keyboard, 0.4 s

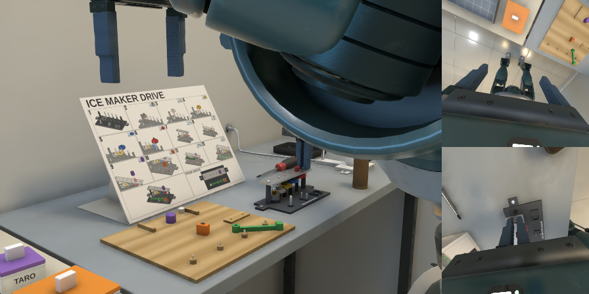R 213 304 1187, 0 100 1, 75 1 -66, 8. L -89 26 564, 0 100 0, 51 0 86, 110. Base. Camera 1226, 0 21 98, 100 1 0

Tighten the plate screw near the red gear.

R> e17 x8
